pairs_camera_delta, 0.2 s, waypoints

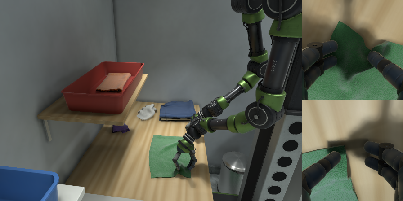R 273 225 1333, -19 87 45, 95 28 -16, 32, tips 0 -25 146, 12 24 147, -12 24 147. L 172 348 1061, -3 98 19, -97 1 -24, 41, tips 0 30 145, 12 -28 147, -12 -28 146. Base. Camera 806, 0 -90 -43

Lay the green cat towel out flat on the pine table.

R: position x=+2 y=+0 z=+0 rotation rx=-0.3 ry=+0.2 rz=-0.4 grip=-1 thumb thumb_x=+0 thumb_y=+0 thumb_z=+0 index index_x=+0 index_y=+0 index_z=+1 middle middle_x=+0 middle_y=+0 middle_z=+0 | L: position x=+0 y=+0 z=+0 grip=-1 thumb thumb_x=+0 thumb_y=+0 thumb_z=+0 index index_x=+0 index_y=+0 index_z=+0 middle middle_x=+0 middle_y=+0 middle_z=+0 | base forward=+0 left=+0 turn_left=+0.0
